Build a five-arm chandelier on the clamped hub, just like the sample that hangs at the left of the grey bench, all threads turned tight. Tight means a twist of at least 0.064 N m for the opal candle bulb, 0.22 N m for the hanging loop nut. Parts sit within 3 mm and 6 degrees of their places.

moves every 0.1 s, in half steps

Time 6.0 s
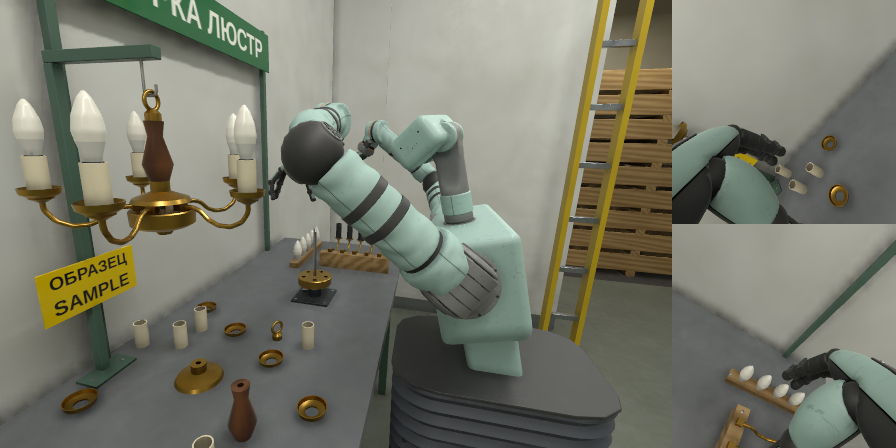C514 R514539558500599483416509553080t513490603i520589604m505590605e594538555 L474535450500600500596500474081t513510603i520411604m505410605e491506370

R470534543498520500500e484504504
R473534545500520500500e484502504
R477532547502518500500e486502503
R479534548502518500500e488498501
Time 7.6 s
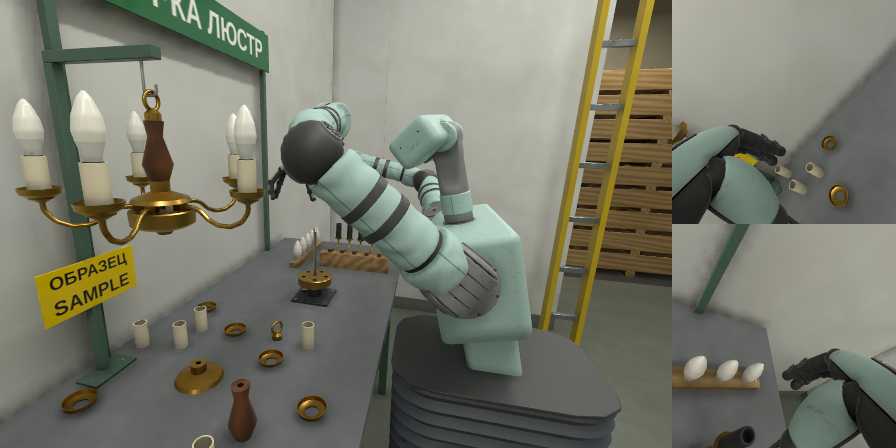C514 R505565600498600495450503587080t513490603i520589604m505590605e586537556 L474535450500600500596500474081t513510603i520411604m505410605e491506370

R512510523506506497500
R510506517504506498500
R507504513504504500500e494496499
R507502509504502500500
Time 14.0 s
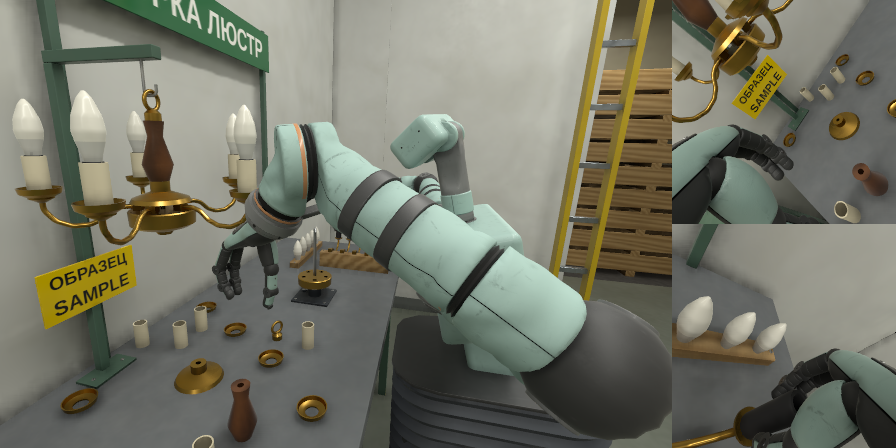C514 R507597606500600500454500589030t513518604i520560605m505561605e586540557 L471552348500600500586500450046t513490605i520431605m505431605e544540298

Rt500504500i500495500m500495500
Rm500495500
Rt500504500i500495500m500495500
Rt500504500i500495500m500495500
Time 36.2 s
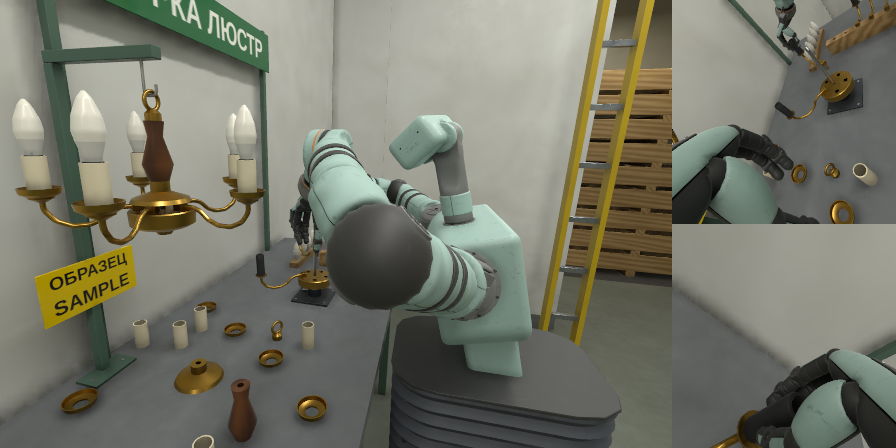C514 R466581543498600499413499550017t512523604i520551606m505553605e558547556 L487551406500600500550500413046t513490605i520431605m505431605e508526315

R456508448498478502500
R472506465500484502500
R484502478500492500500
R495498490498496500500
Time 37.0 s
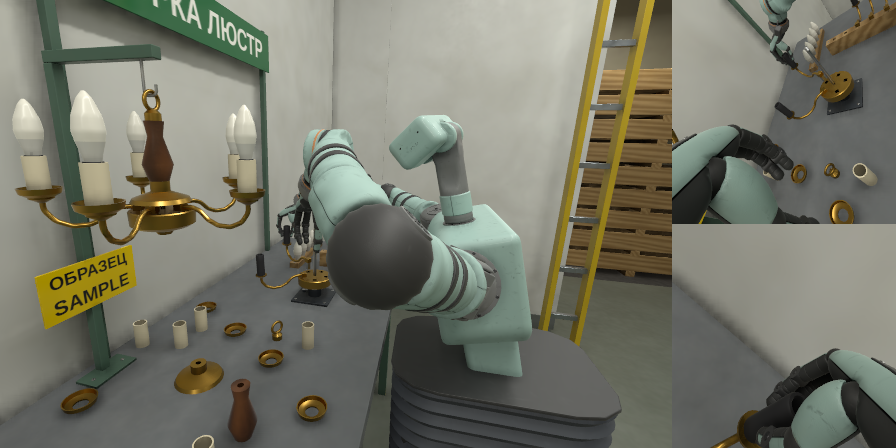C514 R458583534497600498408498538017t512523604i520551606m505553605e551550554 L487551406500600500550500413046t513490605i520431605m505431605e508526315

hold
hold
R504496500
R504496502
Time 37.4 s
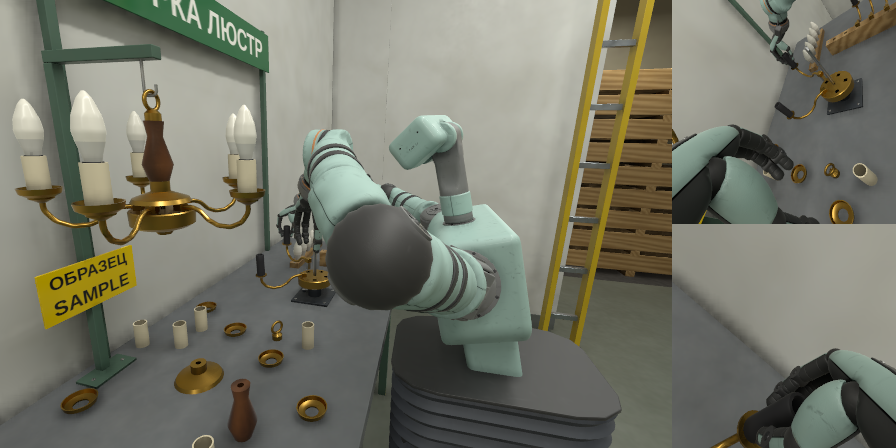C514 R458583534497600498408498538017t512523604i520551606m505553605e551550554 L487552406500600500550500413046t513490605i520431605m505431605e508526315

hold
hold
hold
R502500500498502496500
R502504500494504497500
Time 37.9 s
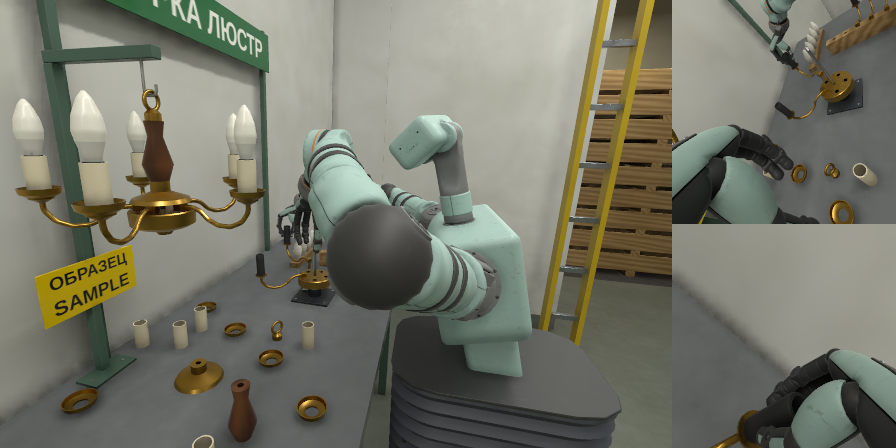C514 R459583534498600497408499539017t512523604i520551606m505553605e551550554 L487551406500600500550500413046t513490605i520431605m505431605e508526315

R500508500
R502514500
R502516500500500498500
R502514500
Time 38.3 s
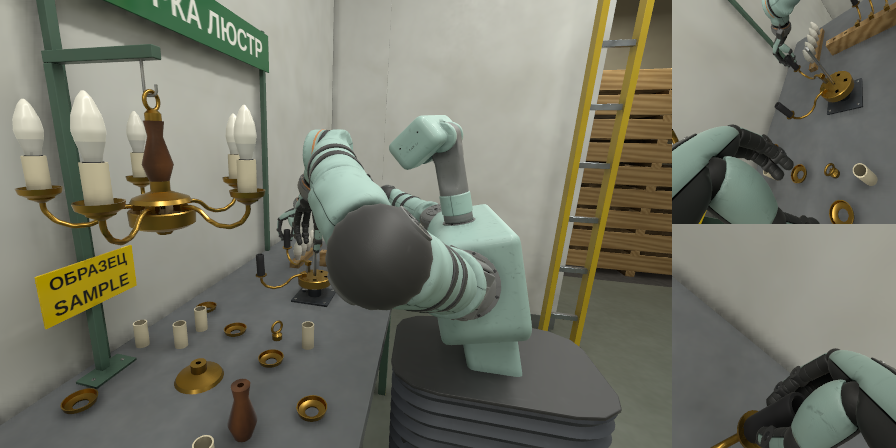C514 R458587535499600495408501540017t512523604i520551606m505553605e550551554 L487552406500600500550500413046t513490605i520431605m505431605e508526315

R502508500
hold
Rt500516495
hold
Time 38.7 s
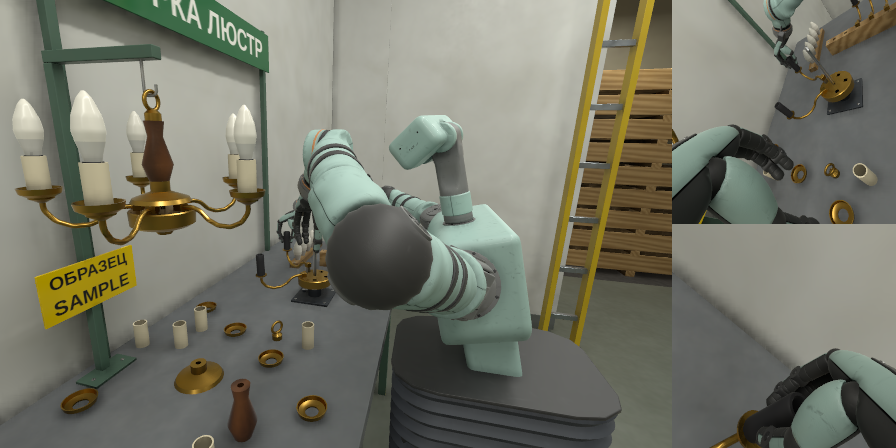C514 R458588535499600495408501540017t512523604i520551606m505553605e550552554 L487551406500600500550500413046t513490605i520431605m505431605e508526315

R504498498
R504508498
R504516498
R502514498
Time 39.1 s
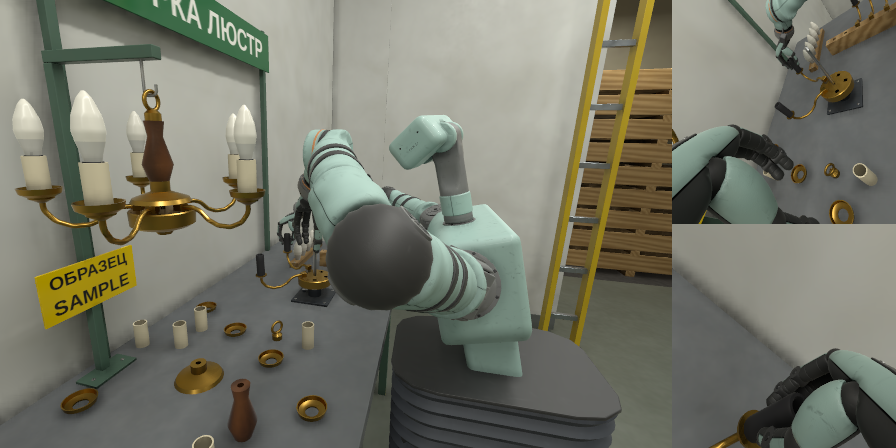C514 R459591535499600495408501540016t512523604i520551606m505553605e551553554 L487552406500600500550500413046t513490605i520431605m505431605e508526315

R502508498
R502502500
hold
hold
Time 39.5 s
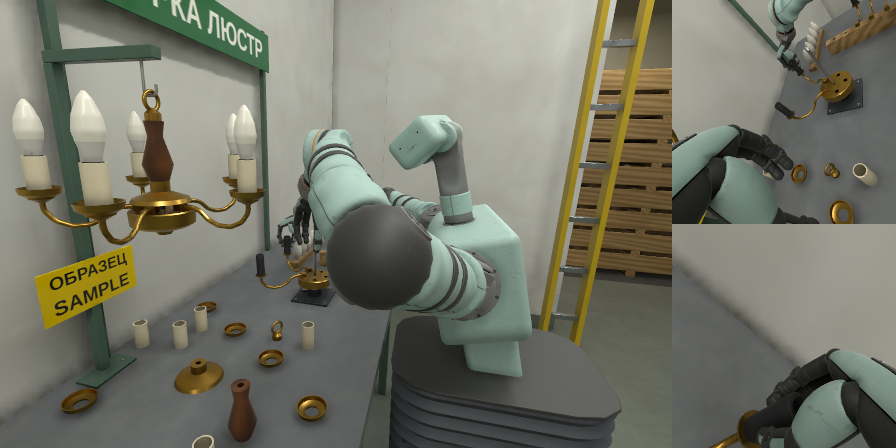C514 R458592535499600495408501540016t512523604i520551606m505553605e551554554 L487551406500600500550500413046t513490605i520431605m505431605e508526315

Rt501513497i499493498m500495498
Rt500504499i500498499m500498499
Rt500499500i500501500m500501500
Rt500499500i500502500
Rt500499500i500502500m500502500
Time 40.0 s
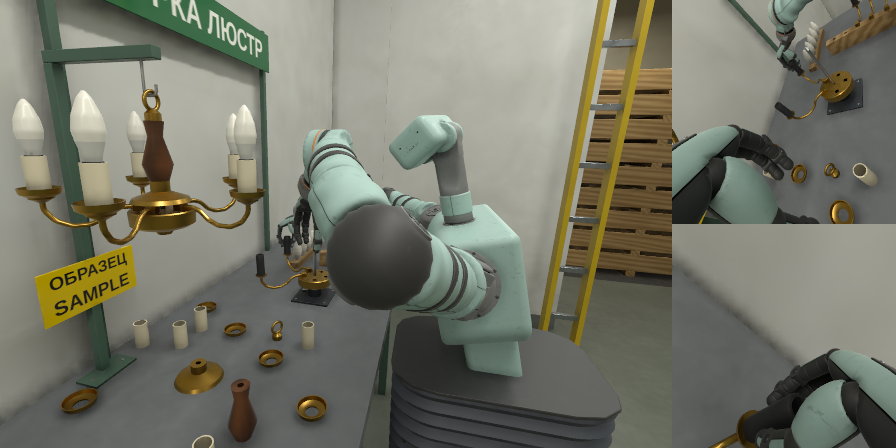C514 R458592535499600495408501540020t512521604i520553606m505554605e551554554 L487552406500600500550500413046t513490605i520431605m505431605e508526315

Rt500498500i500502500m500502500
Rt500495500i500507500m500506500
Rt501493500i500510500m500510500
Rt501496500m500508500
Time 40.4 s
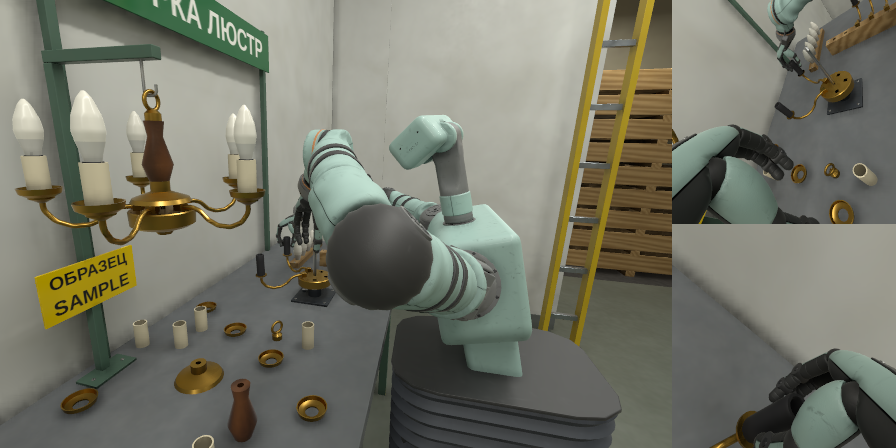C514 R459592535499600495408501540030t512517604i520559606m505560605e551554554 L487551406500600500550500413046t513490605i520431605m505431605e508526315

Rm500504500
hold
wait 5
R502496498
R502484498
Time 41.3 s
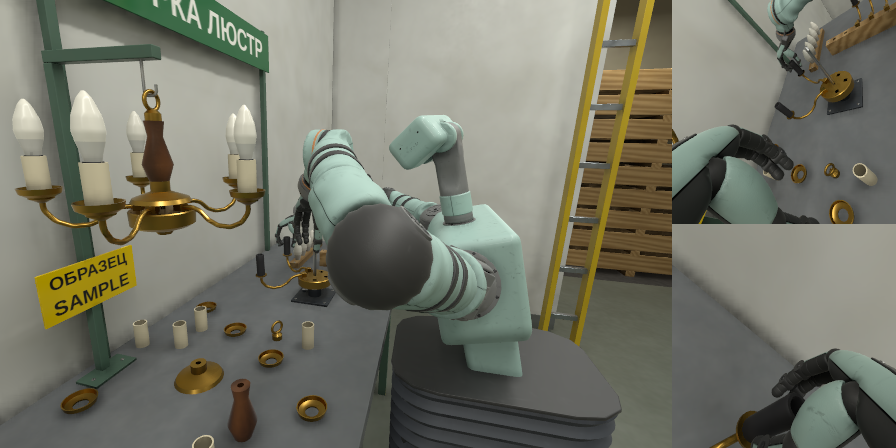C514 R458592534499600495408501540036t512515604i520564606m505564605e551554554 L487552406500600500550500413046t513490605i520431605m505431605e508526315

R502470500t500499500i500501500
R504454500
R506442501500504502500
R520446514500514502500
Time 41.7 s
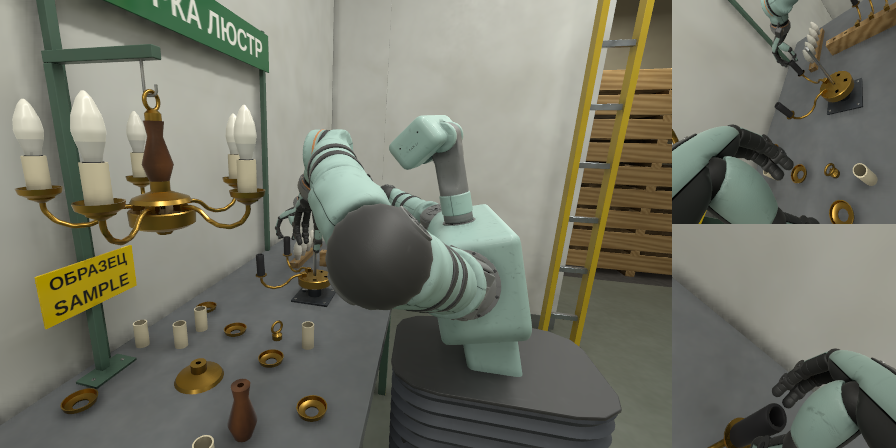C514 R459584535499600495409501541037t512514604i520565606m505564605e551550554 L487552406500600500550500413046t513490605i520431605m505431605e508526315

R537460528502526500500
R555474541502532498500
R563484548500536498500
R568488549500536500500
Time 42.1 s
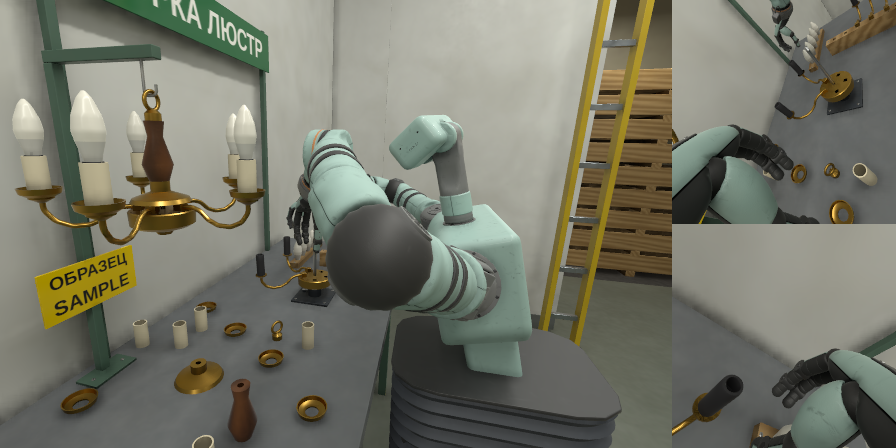C514 R469578543498600496421501561038t512514604i520565606m505564605e559545556 L487552406500600500550500413046t513490605i520431605m505431605e508526315

R569492547502536500500
R569494547502538498500
R569494547502538498500
R569496545500536498500
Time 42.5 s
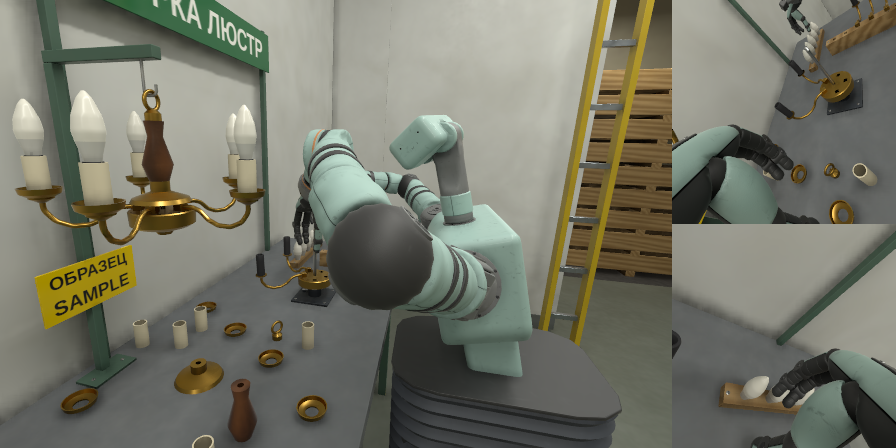C514 R484577554497600498440500580038t512514604i520565606m505564605e572541557 L487551406500600500550500413046t513490605i520431605m505431605e508526315

R571498545500536498500
R573496547502538496500
R571496545502538496500
R571498543500538498500
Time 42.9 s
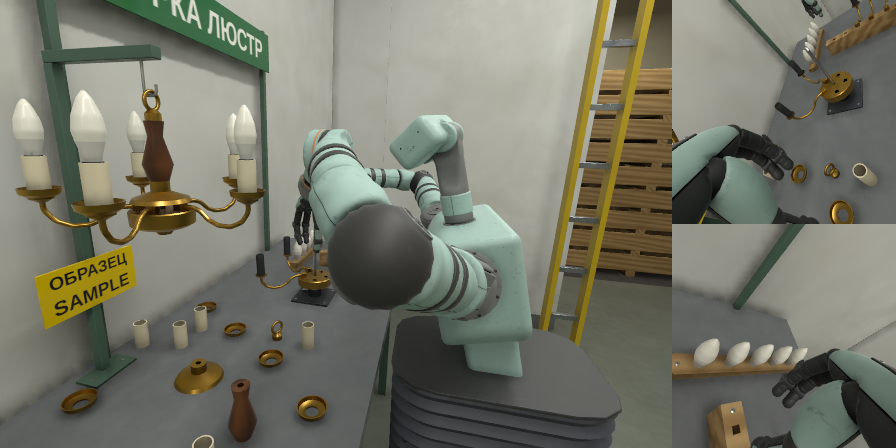C514 R499576564498600499465500594038t512514604i520565606m505564605e583537556 L487551406500600500550500413046t513490605i520431605m505431605e508526315

R571498543500536498500
R573496545502536498500
R573498543502538498500
R571500543500538498500
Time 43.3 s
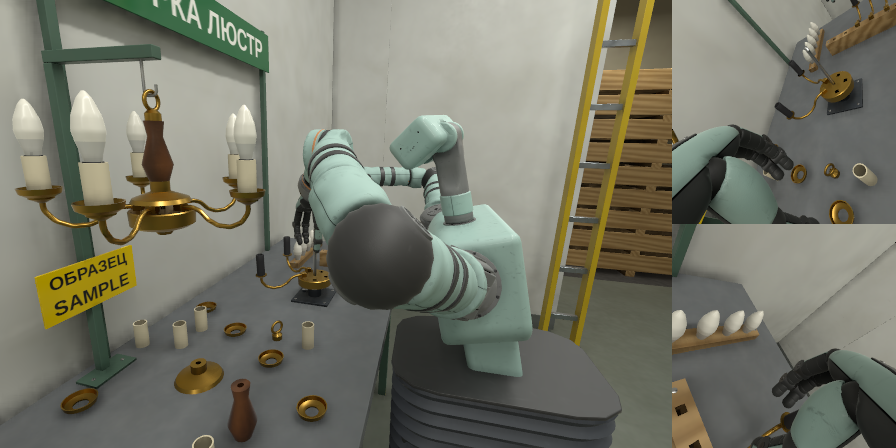C514 R515577574498600500493500600038t512514604i520565606m505564605e593534554 L487551406500600500550500413046t513490605i520431605m505431605e508526315

R569502545500536498500
R569504545500536498500
R567506545500536498500
R565508547502536498500
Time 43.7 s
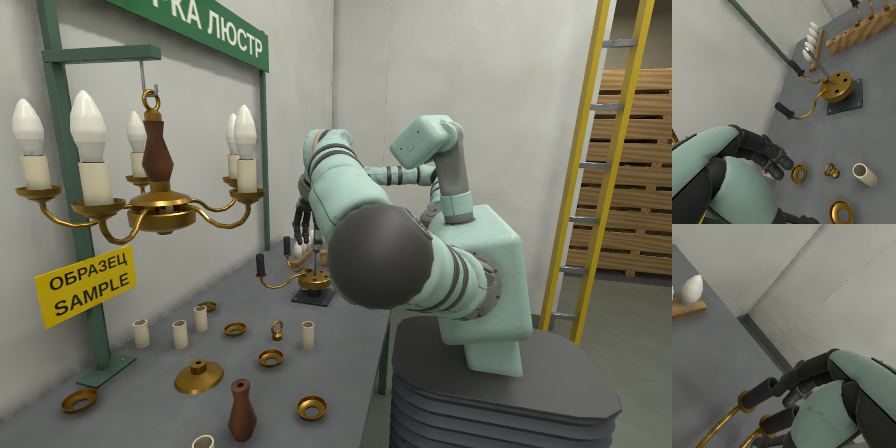C514 R530578584498600499520501598038t512514604i520565606m505564605e601532551 L487551406500600500550500413046t513490605i520431605m505431605e508526315

R563512546502536498500e512502497
R553514541500532498500
R540514534500524498500
R529508523502516498500
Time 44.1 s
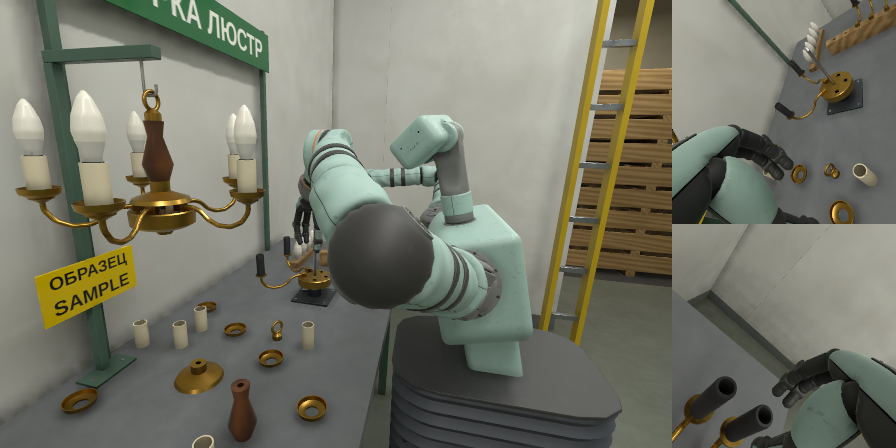C514 R541582594500600499543501590038t512514604i520565606m505564605e603532550 L487551406500600500550500413046t513490605i520431605m505431605e508526315

R517504512502510500500
R508500503500506500500
hold
hold
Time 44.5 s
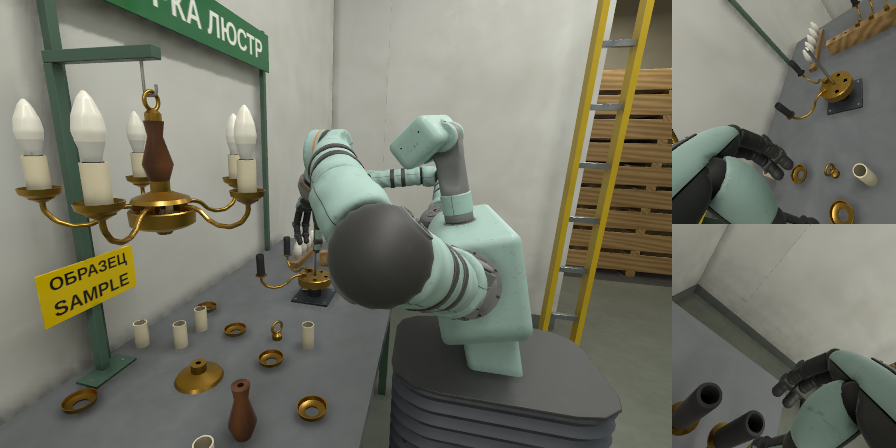C514 R543583596500600500548500588038t512514604i520565606m505564605e603531550 L487551406500600500550500413046t513490605i520431605m505431605e508526315

hold
hold
hold
R500496498
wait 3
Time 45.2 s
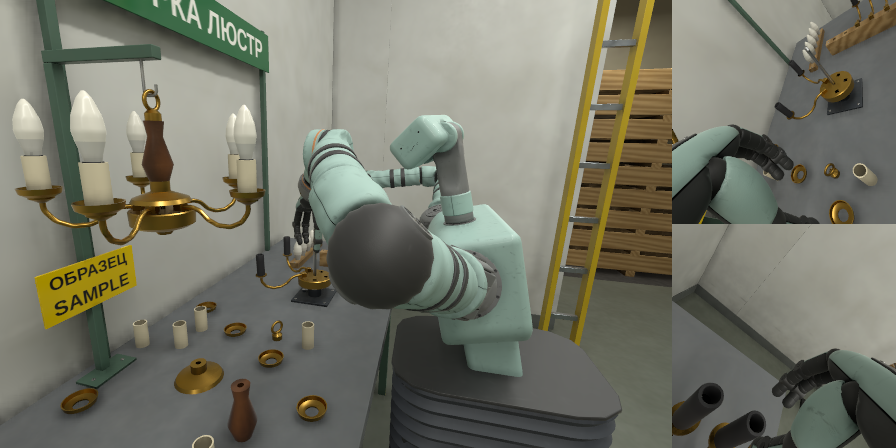C514 R543583596500600500547500588038t512514604i520565606m505564605e603532550 L487551406500600500550500413046t513490605i520431605m505431605e508526315

R502510496
R502526496
R502542498
R502552498
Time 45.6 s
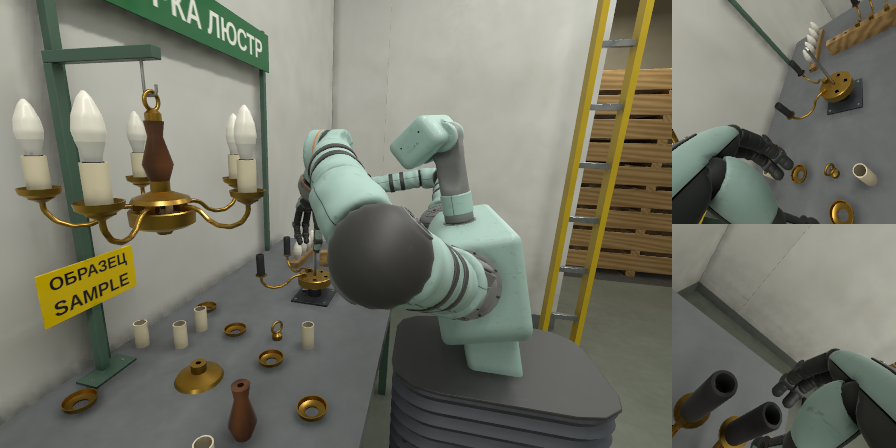C514 R543590595500600500547500588038t512514604i520565606m505564605e602532550 L487551406500600500550500413046t513490605i520431605m505431605e508526315

R502548498
R502534498
R502516498
hold
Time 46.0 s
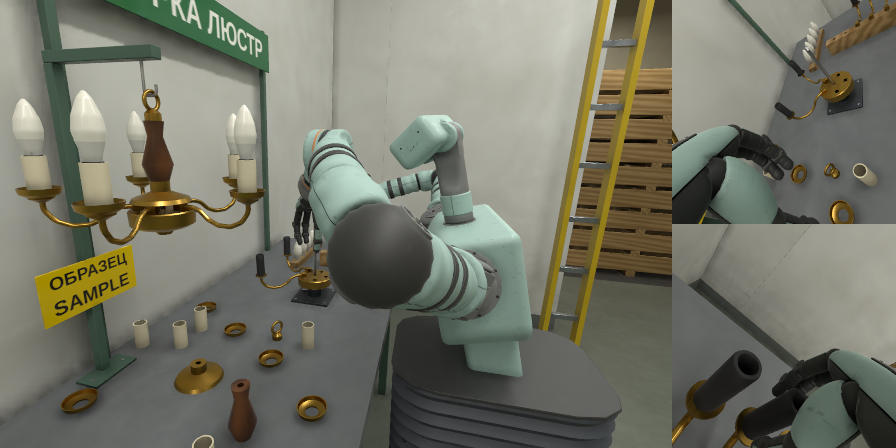C514 R543597595500600500547500588038t512514604i520565606m505564605e601533551 L487551406500600500550500413046t513490605i520431605m505431605e508526315

hold
Rt500503500i500496500m501497500
Rt500505500i500494500m501495500
Ri500494500m500495500
Rt500505500i500493500m500495500
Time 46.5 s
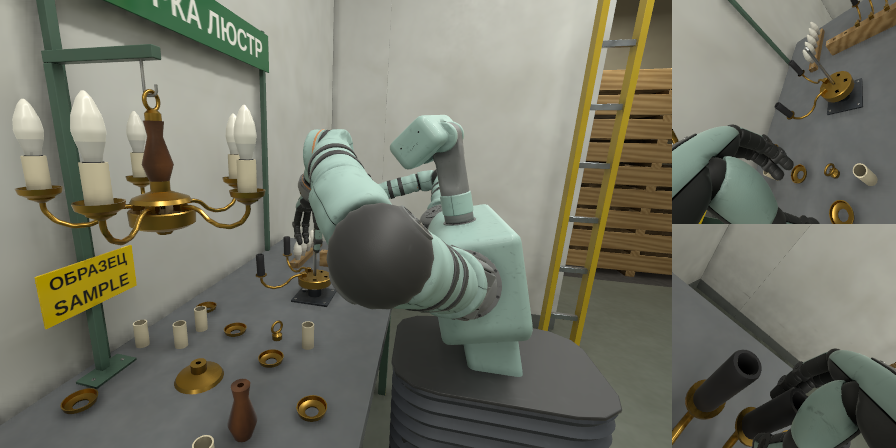C514 R543597595500600500547500588029t512518604i520560606m506560605e601533551 L487551406500600500550500413046t513490605i520431605m505431605e508526315

Rt500504500i500493500m500495500
Rt500504500i500493500m500495500
Rt500504500i499498499m500495500
Rt500504500i499499499m500495500
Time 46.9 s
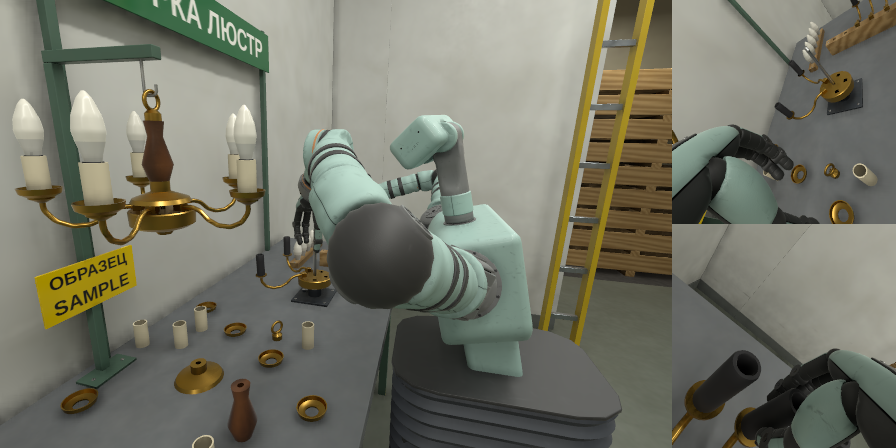C514 R543597595500600500547500588020t512522605i521555606m505555606e601533551 L487551406500600500550500413046t513490605i520431605m505431605e508526315

Rt501500500i499497499m500499500
Rt501505499i499493499m500497499
Rt501510497i499490498m500495497
Rt501512497m499494497
Rt501513496i499490497m499494497
R500492498t501514496i498490497
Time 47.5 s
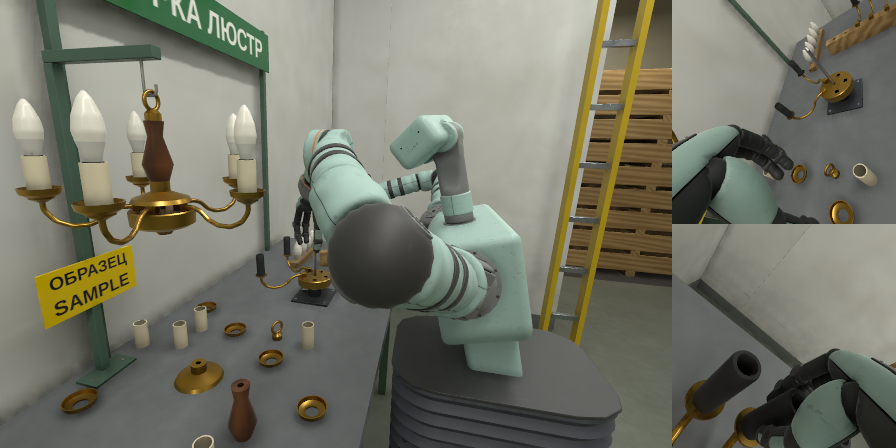C514 R543597595500600500547500588017t513524604i521553606m505552605e601533551 L487551406500600500550500413046t513490605i520431605m505431605e508526315

R500484498
R502476498
R504470498t501515495
R502464498i498490497
